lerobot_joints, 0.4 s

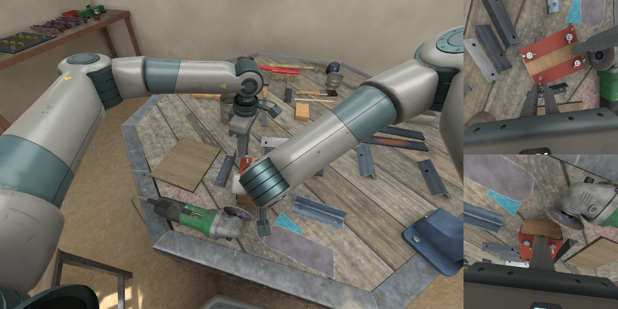R joints 102 6 -118 133 -125 81 -49, 474 12 76, 49 4 -87, -7 100 1, 0. L joints 90 24 -93 99 -91 87 -26, 598 72 103, 0 0 -100, -98 19 0, 15. Torso joints 611. Base. Head 11 47. Camera 132 16 597, 67 13 -73, 20 -98 0
{"right_j1.pos": 101.7, "right_j2.pos": 6.4, "right_j3.pos": -117.5, "right_j4.pos": 133.0, "right_j5.pos": -125.1, "right_j6.pos": 80.7, "right_j7.pos": -49.4, "right_grip.pos": 0, "left_j1.pos": 89.6, "left_j2.pos": 24.5, "left_j3.pos": -93.2, "left_j4.pos": 99.1, "left_j5.pos": -91.2, "left_j6.pos": 86.6, "left_j7.pos": -26.4, "left_grip.pos": 12, "t1.pos": 610.6, "forward.pos": 0.0, "left.pos": 0.0, "turn_left.pos": 0.0, "pan.pos": 11.4, "tilt.pos": 47.0}

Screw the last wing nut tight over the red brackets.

{"right_j1.pos": 101.0, "right_j2.pos": 6.5, "right_j3.pos": -118.1, "right_j4.pos": 132.5, "right_j5.pos": -125.4, "right_j6.pos": 80.1, "right_j7.pos": -49.8, "right_grip.pos": 0, "left_j1.pos": 89.3, "left_j2.pos": 23.2, "left_j3.pos": -93.3, "left_j4.pos": 98.8, "left_j5.pos": -91.4, "left_j6.pos": 86.5, "left_j7.pos": -25.5, "left_grip.pos": 0, "t1.pos": 609.9, "forward.pos": -0.2, "left.pos": 0.1, "turn_left.pos": 0.0, "pan.pos": 11.3, "tilt.pos": 47.1}
